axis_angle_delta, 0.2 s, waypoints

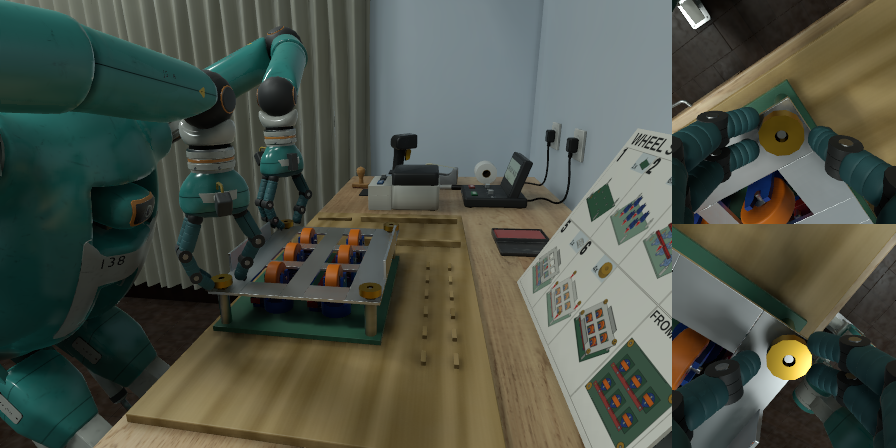R 395 -134 846, -2 0 -100, -78 -62 1, 30, tips 0 -24 145, 12 23 146, -12 23 146. L 395 144 846, 1 0 -100, 59 81 0, 31, tips 0 25 146, 12 -24 147, -12 -24 146. Base. Camera 680 -649 1083, -22 93 -29, 98 22 -4

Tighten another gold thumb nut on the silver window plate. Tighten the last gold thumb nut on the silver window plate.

right position: 0.0 0.1 0.0; rotation: 0.00 0.00 1.00 12.5; gripper: 2.2; thumb: 0.0 0.3 0.0; index: 0.0 -0.4 0.0; middle: 0.0 -0.4 0.0
left position: -0.1 0.0 0.1; rotation: 0.00 0.00 1.00 22.0; gripper: 2.2; thumb: 0.0 -0.4 0.0; index: 0.0 0.4 0.0; middle: 0.0 0.4 0.0
base: 0.0 0.0 0.0
